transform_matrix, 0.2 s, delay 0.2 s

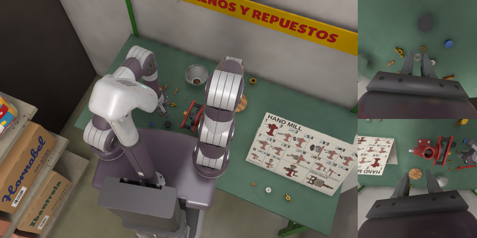R 312 -213 381, 0 0 -100, 0 100 0, 43. L 378 81 63, 14 -7 -99, -50 85 -13, 23. Base. Camera -288 -184 1515, 39 11 -91, 18 -98 -4
right matrix: -1.000 0.004 0.003 0.312 0.004 1.000 -0.001 -0.213 -0.003 -0.001 -1.000 0.381; gripper: 0.043
left matrix: -0.852 -0.504 0.141 0.378 -0.517 0.853 -0.072 0.081 -0.084 -0.134 -0.987 0.063; gripper: 0.023
base: 0.000 0.000 0.000

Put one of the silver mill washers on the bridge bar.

right matrix: -1.000 0.004 0.004 0.312 0.004 1.000 -0.004 -0.213 -0.004 -0.004 -1.000 0.381
left matrix: -0.772 -0.585 0.247 0.389 -0.627 0.638 -0.448 0.054 0.105 -0.500 -0.859 0.098; gripper: 0.001
